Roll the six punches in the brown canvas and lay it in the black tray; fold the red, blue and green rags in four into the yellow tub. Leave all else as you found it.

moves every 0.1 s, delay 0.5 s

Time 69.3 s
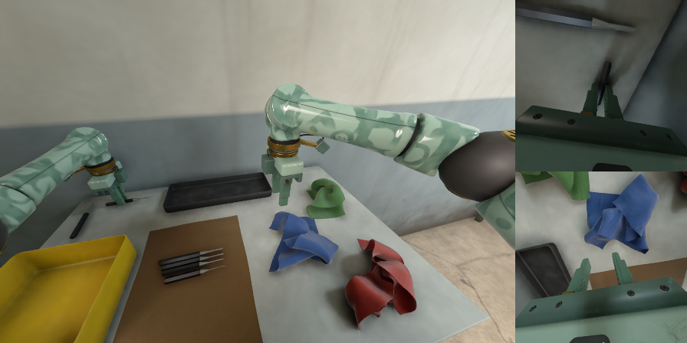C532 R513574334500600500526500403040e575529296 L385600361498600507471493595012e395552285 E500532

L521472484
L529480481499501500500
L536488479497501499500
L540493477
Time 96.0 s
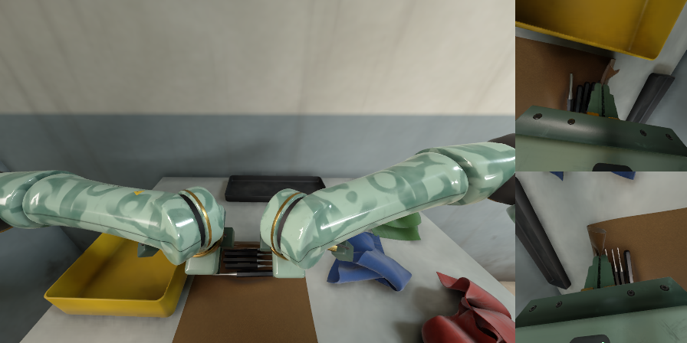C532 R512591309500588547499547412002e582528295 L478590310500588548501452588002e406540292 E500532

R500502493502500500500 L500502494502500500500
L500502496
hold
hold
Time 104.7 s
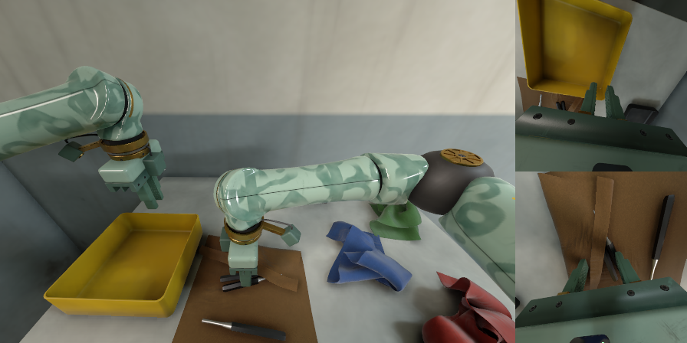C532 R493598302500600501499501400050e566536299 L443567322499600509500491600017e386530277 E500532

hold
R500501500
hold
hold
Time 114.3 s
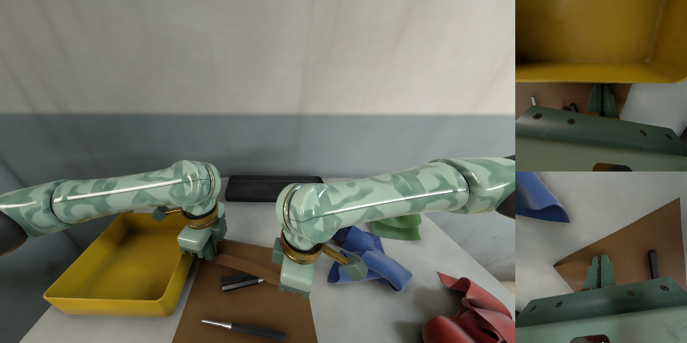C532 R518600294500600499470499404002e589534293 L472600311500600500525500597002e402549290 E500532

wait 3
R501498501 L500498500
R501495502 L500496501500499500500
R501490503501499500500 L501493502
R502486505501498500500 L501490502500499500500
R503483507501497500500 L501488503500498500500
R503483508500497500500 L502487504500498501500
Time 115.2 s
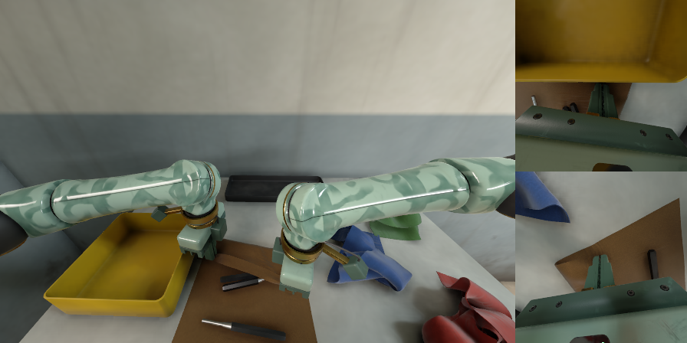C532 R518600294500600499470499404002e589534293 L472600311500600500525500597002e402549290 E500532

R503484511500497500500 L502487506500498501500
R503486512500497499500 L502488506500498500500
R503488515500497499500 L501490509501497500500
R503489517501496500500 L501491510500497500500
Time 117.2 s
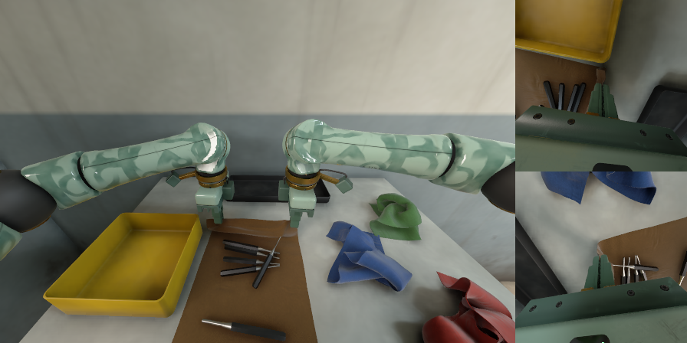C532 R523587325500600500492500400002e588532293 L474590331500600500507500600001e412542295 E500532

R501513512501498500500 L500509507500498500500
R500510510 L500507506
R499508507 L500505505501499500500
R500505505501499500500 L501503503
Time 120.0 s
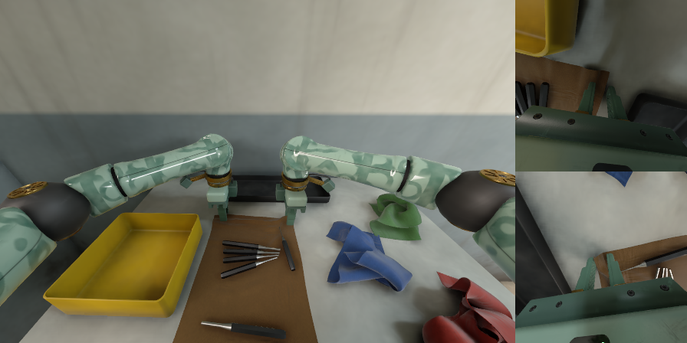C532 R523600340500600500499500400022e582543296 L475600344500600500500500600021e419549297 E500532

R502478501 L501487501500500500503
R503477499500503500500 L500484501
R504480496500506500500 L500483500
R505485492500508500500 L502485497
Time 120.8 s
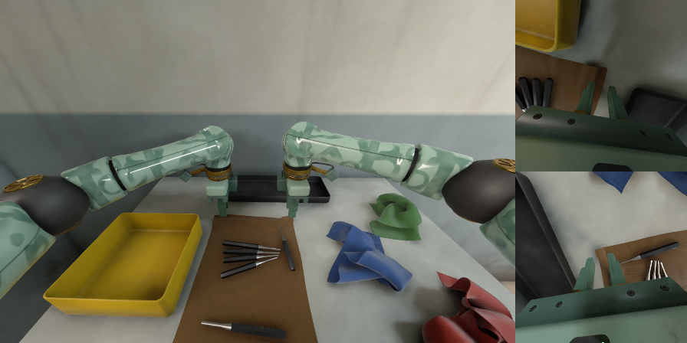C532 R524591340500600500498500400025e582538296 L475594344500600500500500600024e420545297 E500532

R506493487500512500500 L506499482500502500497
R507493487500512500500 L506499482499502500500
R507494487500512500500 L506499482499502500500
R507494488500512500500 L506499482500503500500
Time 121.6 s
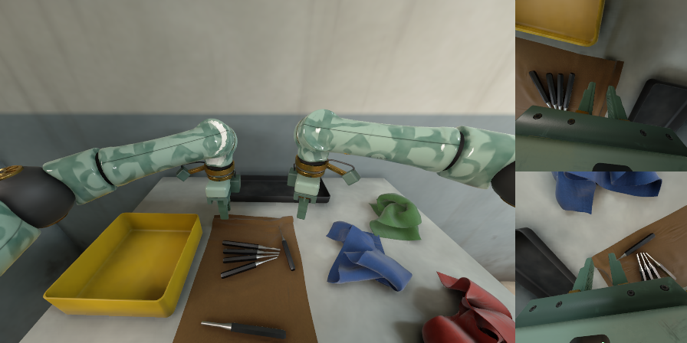C532 R529584331500600500465500406028e591529292 L478589335500600500505500600021e417541296 E500532

R507494487500512500503 L506500482500502500500
R506493487500511500500 L505501485500502500500
R506493487500511500500 L504505488500502500500
R506494489499511499500 L502509493
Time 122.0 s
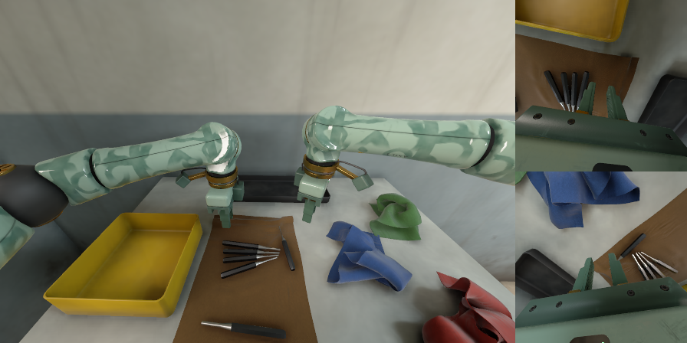C532 R532581326500600500449500414028e595526289 L481589327500600500508500600021e416540296 E500532

R505495490499510500500 L501511498
R503496493500507500500 L500510500
R503497495500504500500 L500507500
L500503500
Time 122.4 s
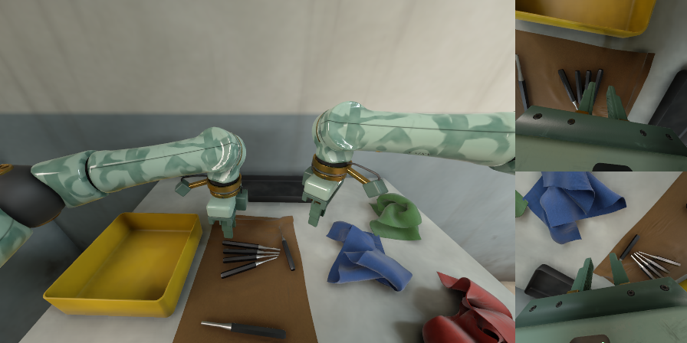C532 R535579320500600500434500425031e599522285 L483589320500600500511500599021e415541296 E500532

hold
hold
hold
hold
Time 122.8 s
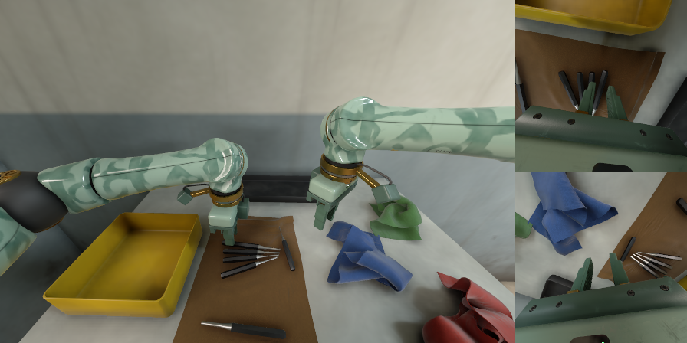C532 R537577316500600500424500435031e601519282 L484593319500600500512500599021e415543296 E500532

L500501501
L499502502
L499504502
L499505501
L500505501
L500505500
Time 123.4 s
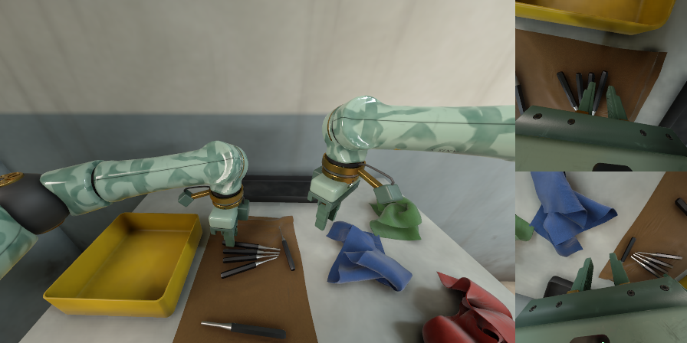C532 R537576316500600500423500436031e602518282 L484594319500600500512500599021e415544296 E500532

L500505499
L500505499
L500504499
L500503500
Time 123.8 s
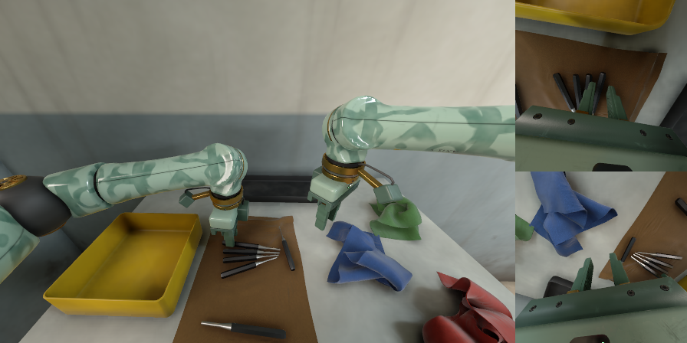C532 R537576316500600500423500436031e602518282 L484596320500600500512500599021e415545296 E500532

hold
hold
hold
hold
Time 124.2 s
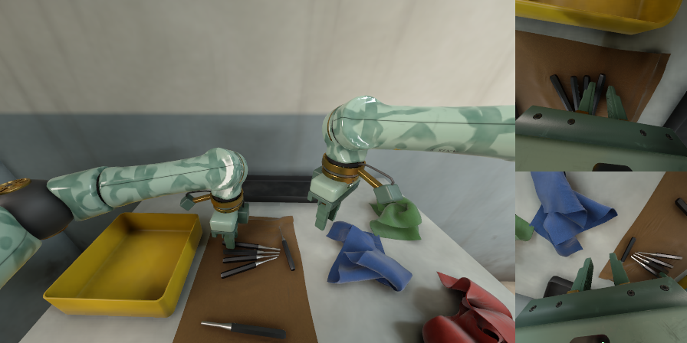C532 R537576316500600500423500436031e601518282 L484598320500600500512500599021e415547296 E500532

hold
hold
hold
L500499499500500500495
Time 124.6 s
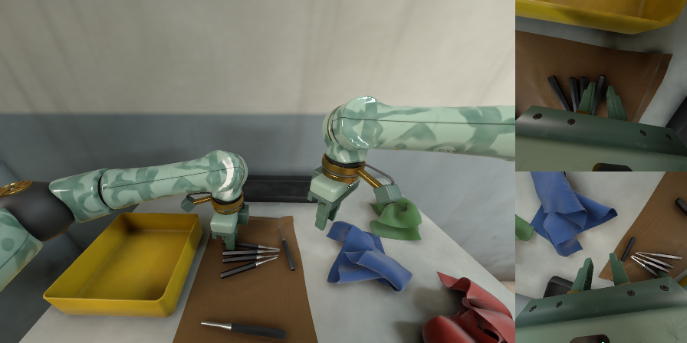C532 R537576316500600500423500436031e602518282 L484599320500600500512500599021e415548296 E500532

hold
L500500499500500500495
hold
L500500499500500500496
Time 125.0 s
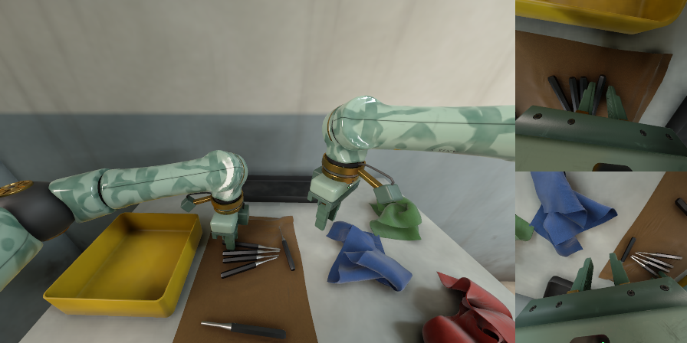C532 R537576316500600500423500436031e601518282 L484599320500600500512500599021e415548296 E500532

hold
hold
hold
L500497500
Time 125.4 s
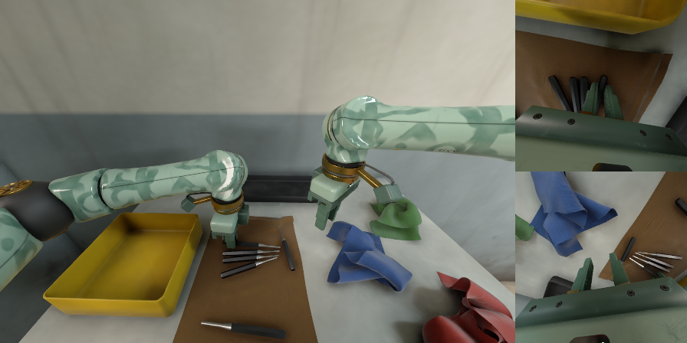C532 R537576316500600500423500436031e601518282 L484599320500600500512500599013e415548296 E500532

L500494500
L498492503500499500500
L495492508500497500500
L492494514500494500500
L491498518500493500500
L492502516500494500500
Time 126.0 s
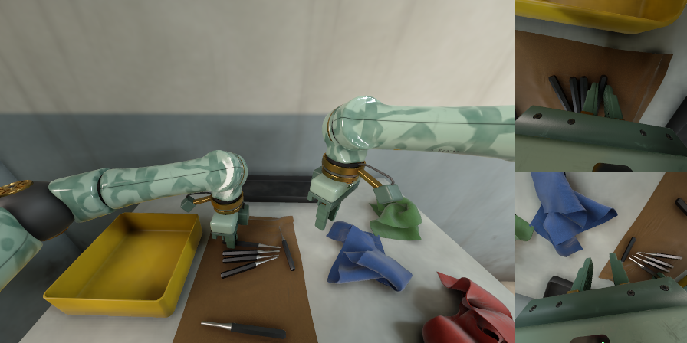C532 R537576316500600500423500436031e602518282 L484599320500600500512500599012e415547296 E500532

L494505511501496500500
L497506505501497500500
L499505501
L500503499
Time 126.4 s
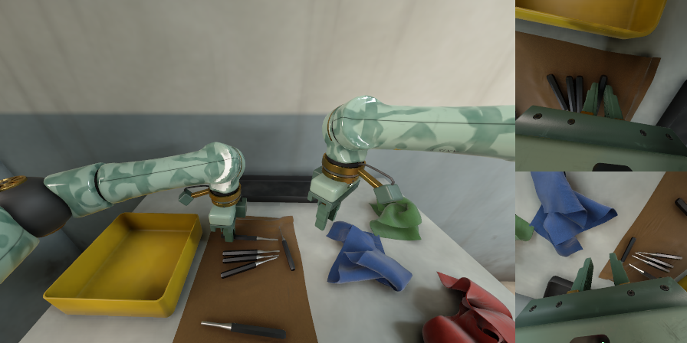C532 R537576316500600500423500436031e602518282 L482596323500600500508500600012e415545296 E500532

hold
hold
L500499499500500500510
L500499499500500500507
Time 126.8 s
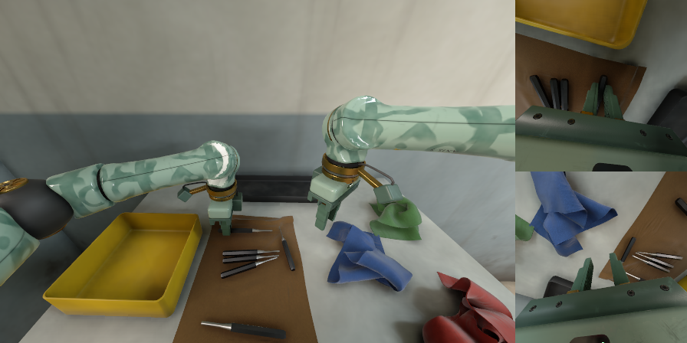C532 R537576316500600500423500436031e602518282 L479598329500600500501500600012e415547296 E500532

hold
L500500500
hold
hold
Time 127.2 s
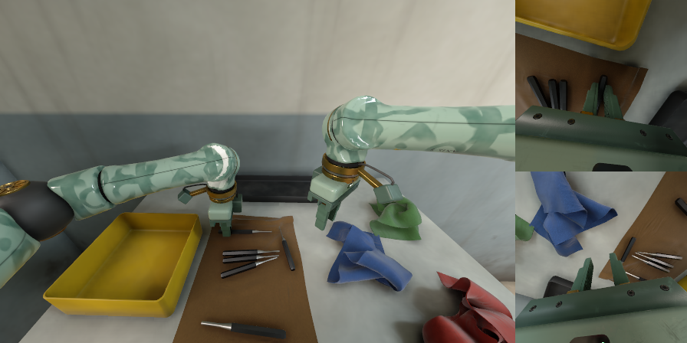C532 R537576316500600500423500436031e602518282 L479599329500600500500500600012e415547296 E500532

hold
hold
hold
L500496499
L500492499
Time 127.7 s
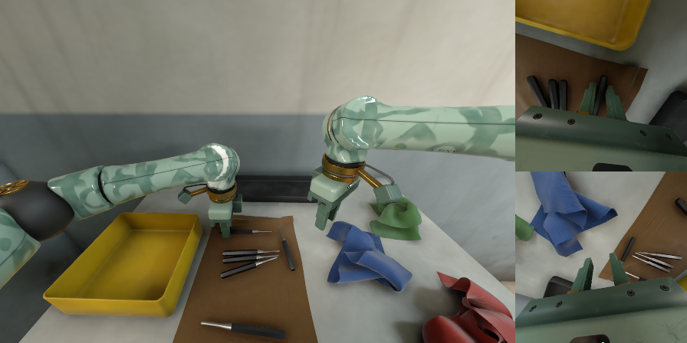C532 R537576316500600500423500436031e602518282 L479599329500600500500500600019e415547296 E500532

L500488499
L501486496
L504488490500501500500
L507492483
L508496478500501500500
L508498477
L508498479
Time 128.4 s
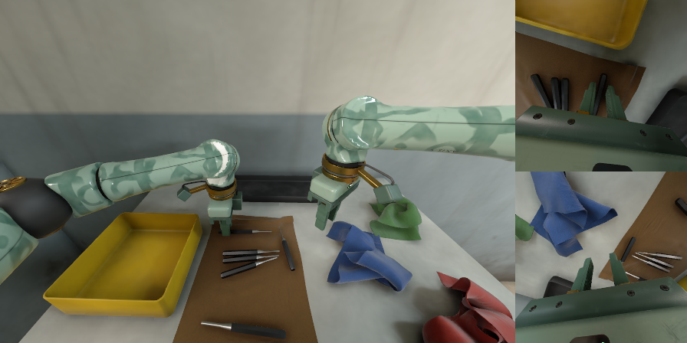C532 R537576316500600500423500436031e602518282 L479597328500600500500500600019e415545296 E500532

L507499482
L505499486500501500500e501502500
L504499491
L502500495
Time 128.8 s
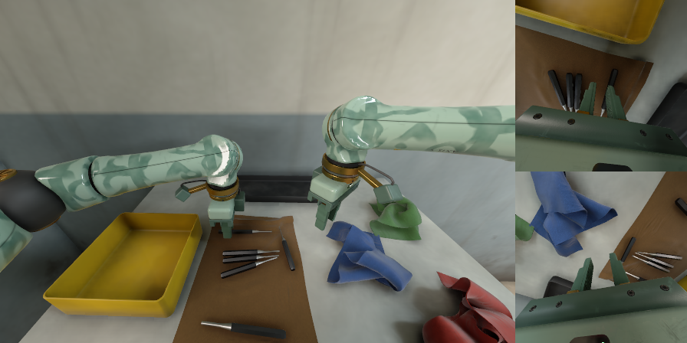C532 R537576316500600500423500436031e601518282 L482593322500600500502500600019e414542296 E500532

hold
hold
R500499499
hold
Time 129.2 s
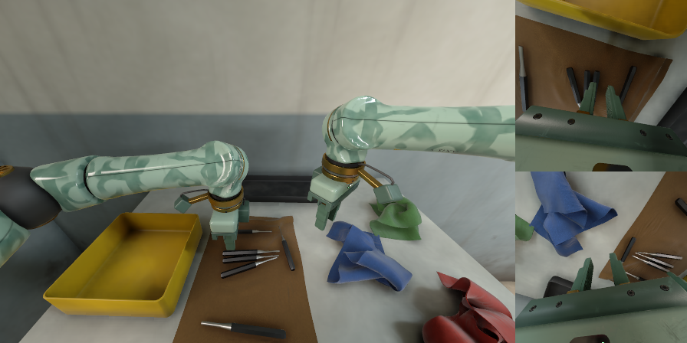C532 R537577316500600500423500436031e601519282 L484593315500600501502499600019e414541296 E500532

hold
L500500499500499500500
L499501499
L499502500500498500500
L498503500499497500500
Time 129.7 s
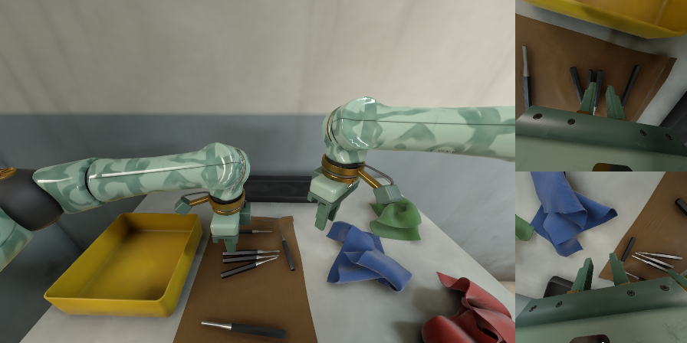C532 R537577316500600500423500436031e601519282 L485593314500600500503500600019e415542296 E500532

L498503500499497500500
L498502499500497500500
L498502499500497500500
L499503500500497500500
L499504500
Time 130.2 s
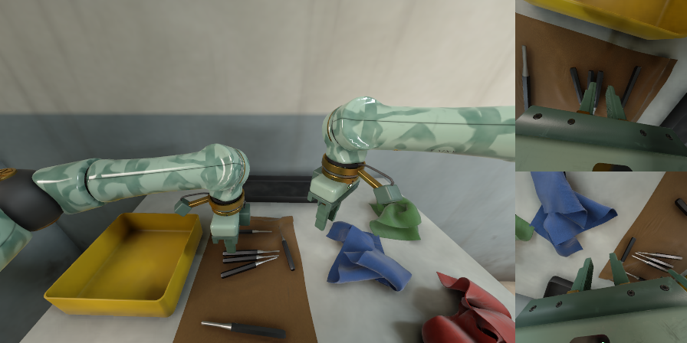C532 R537577316500600500423500436031e602519282 L485594314500600500501500600019e415542296 E500532

L499505499500499500500
L499505499500499500500
L500505499
L500505500
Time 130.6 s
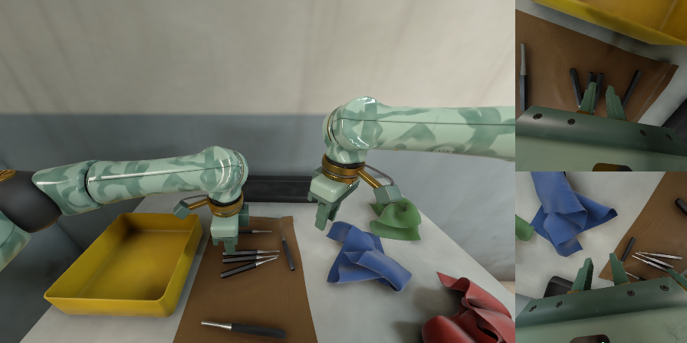C532 R537577316500600500423500436031e602519282 L484595314500600499496501600019e414543295 E500532

L500505500
L500503500
L500502499
hold
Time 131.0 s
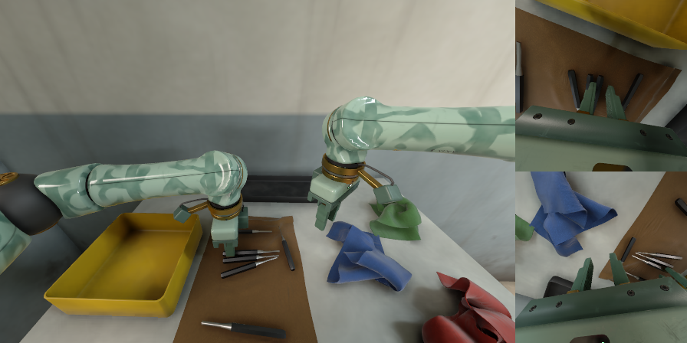C532 R537577316500600500423500436031e602519282 L484597314500600499494501600019e414544295 E500532

hold
hold
hold
L500499499500500500495
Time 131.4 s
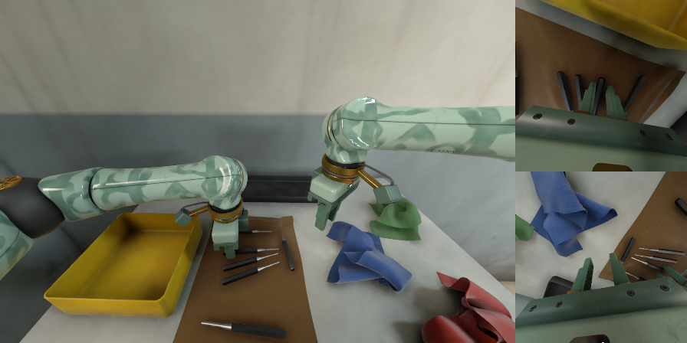C532 R537577316500600500423500436031e602519282 L484599314500600499494501600019e414545295 E500532

hold
L500499500500500500495
L500499500500500500496
L500499500501500500496
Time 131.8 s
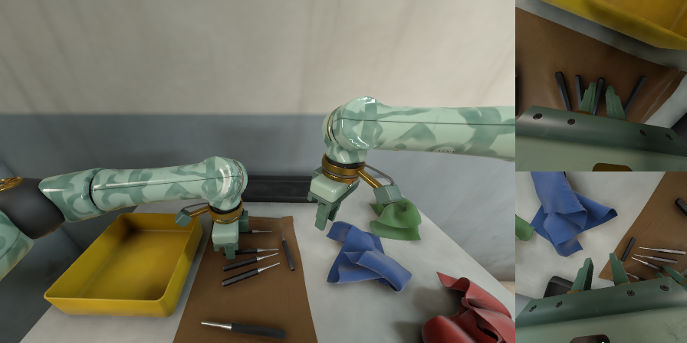C532 R537577316500600500423500436031e602519282 L484600314500600499494501600019e414546295 E500532

hold
hold
hold
L500496499
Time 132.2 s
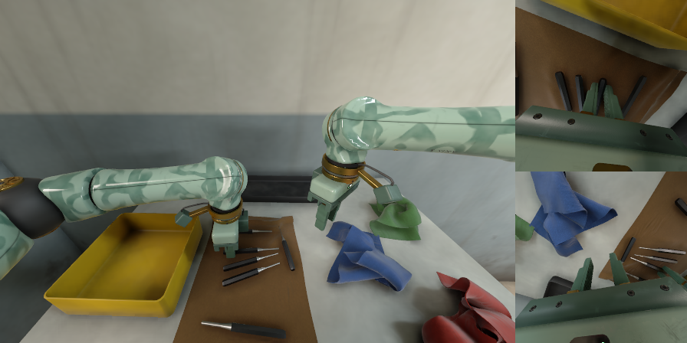C532 R537577316500600500423500436031e602519282 L484600314500600499494501600013e414546295 E500532

L499493500
L497492503
L494493508500502499500
L490495513500503499500
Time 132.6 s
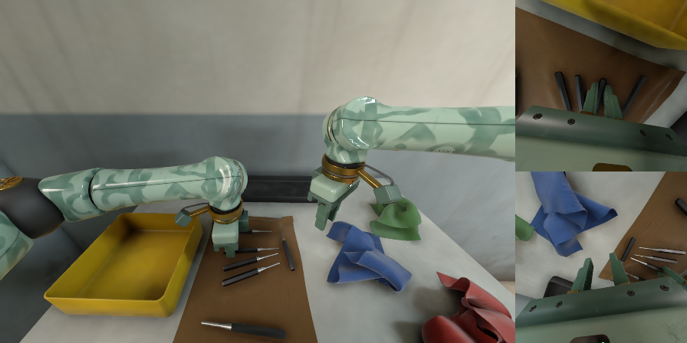C532 R537577316500600500423500436031e602519282 L484600314500600500494500600012e414546295 E500532

L487498516500504500500
L488502514500504500500
L491505510
L495506505
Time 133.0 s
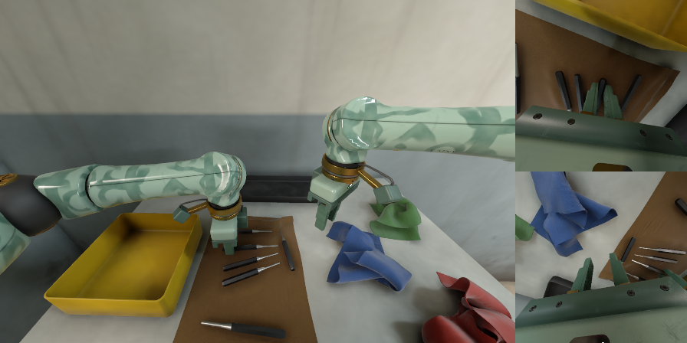C532 R537577316500600500423500436031e601519282 L483597315500600500494500600012e413544295 E500532

L499506502
hold
hold
L500499499500501500500
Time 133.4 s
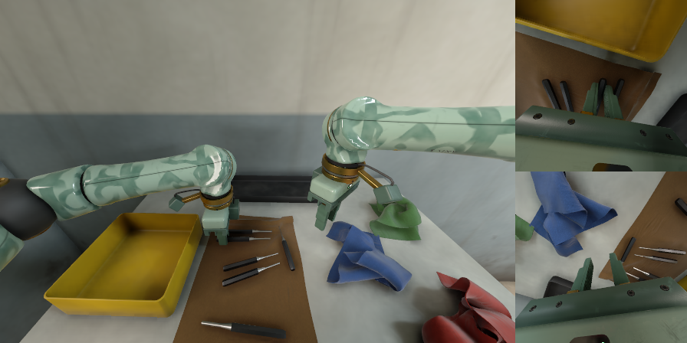C532 R537577316500600500423500436031e602519282 L478597321501600499500501600012e411545294 E500532

hold
hold
L500500499500500500510
L500500499500500500505
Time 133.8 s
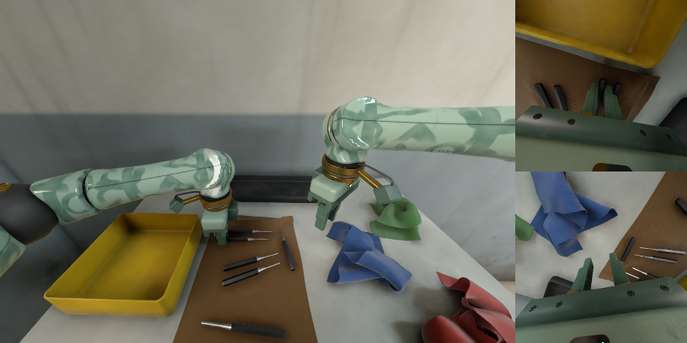C532 R537577316500600500423500436031e602519282 L477600322501600500500500600012e410547294 E500532

hold
hold
hold
hold
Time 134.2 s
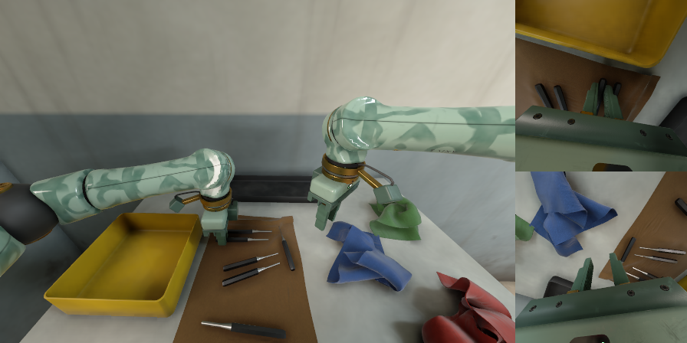C532 R537577316500600500423500436031e602519282 L477600322501600499500501600013e410547294 E500532

L500496499
L500492499
L500488499
L502485497
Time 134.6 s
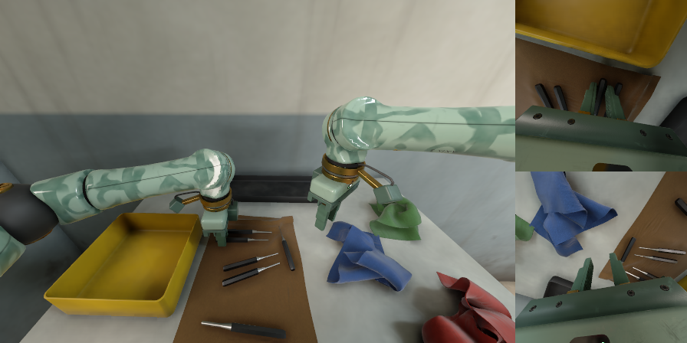C532 R537577316500600500423500436031e602519282 L477600322501600499501501600017e410548294 E500532

L505488490500499500500
L509493484501498500503
L511497480500497501500
L511498479500498501500
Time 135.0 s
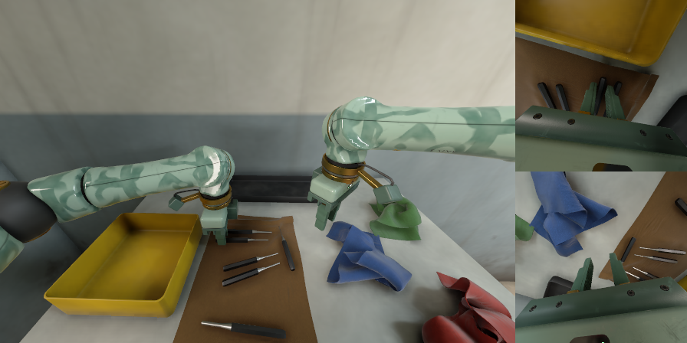C532 R537577316500600500423500436031e602519282 L477598322501600499500501600017e410546294 E500532

L510499480500498500500
L509499482
L507499487500499500500
L505499492500499500500
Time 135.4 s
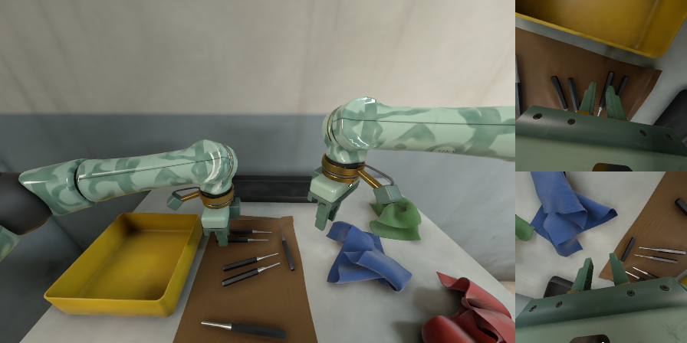C532 R537577316500600500423500436031e602519282 L480594317500600500498500600020e411543294 E500532

L503499496
hold
hold
L500500499500499500500
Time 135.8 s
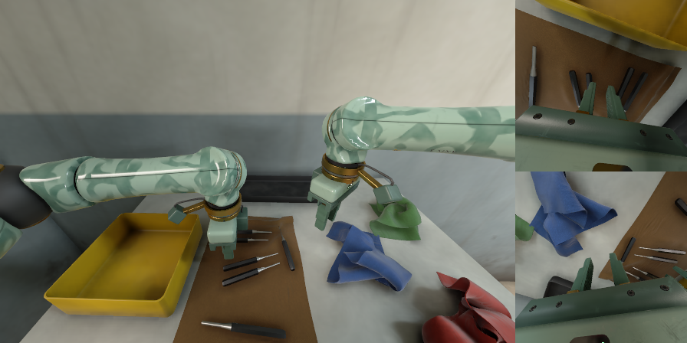C532 R537577316500600500423500436031e602519282 L484593309500600500496500600020e413540295 E500532

hold
L500500498500498500500
L501501498500497500500
L502501498500496500500
L502501498500495500500
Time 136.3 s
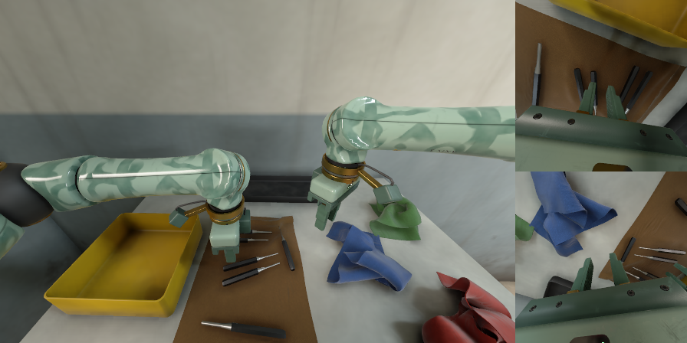C532 R537577316500600500423500436031e602519282 L485593308500600500495500600020e414539295 E500532

L501501498500495500500
L501502498500495500500
L502502498500495500500
L502501497500495500500
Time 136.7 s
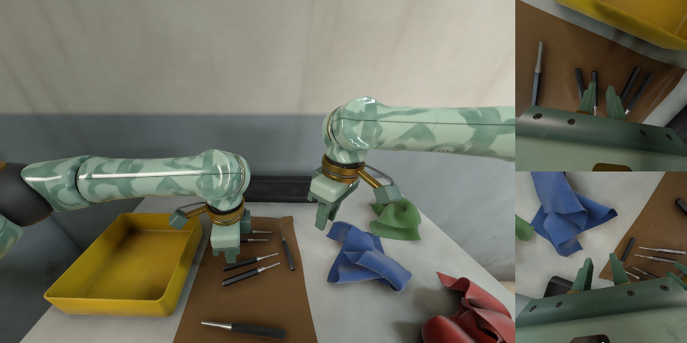C532 R537577316500600500423500436031e602519282 L485594308500600500492500600020e414539295 E500532

L502501497500495500500
L502501498500495500500e501503501
L501501498500495500500
L501502498500495500500
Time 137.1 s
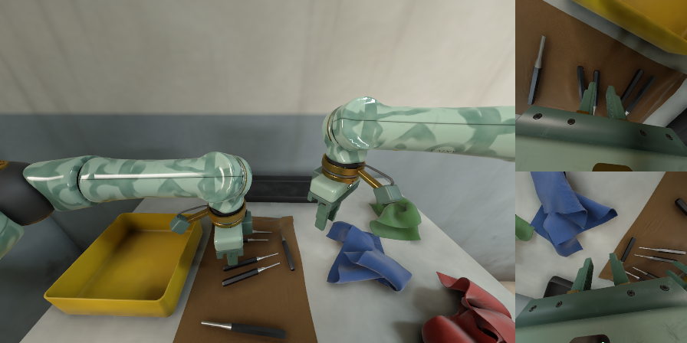C532 R537577316500600500423500436031e602519282 L486594307500600500484500599020e414539295 E500532

L501503498500496500500
L501504498500497500500
L501507499
L500508499
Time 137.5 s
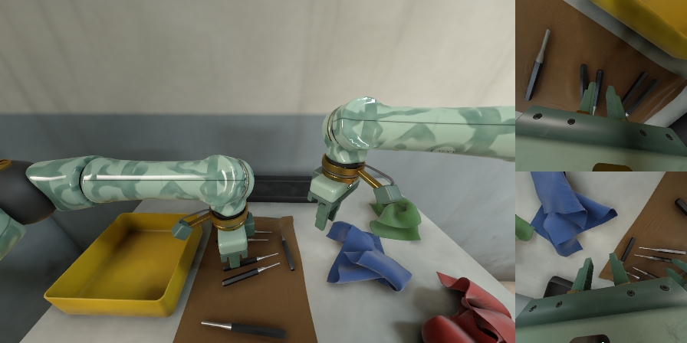C532 R537577316500600500423500436031e602519282 L487595306500600500477500597020e415539296 E500532

L500507499
L500504499
L500502499
hold
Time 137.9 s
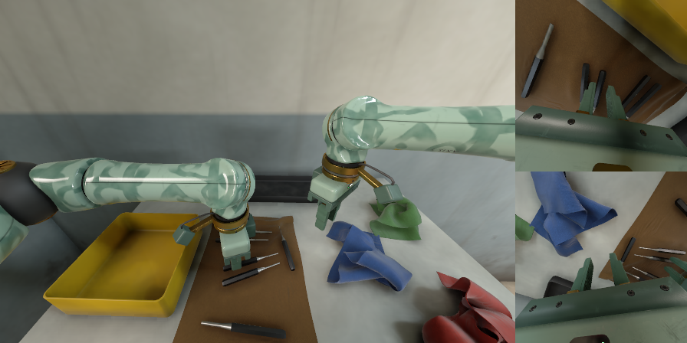C532 R537576316500600500423500436031e602518282 L487596305500600500471500596020e416539296 E500532

hold
L500499500
L500499500500500500495
hold
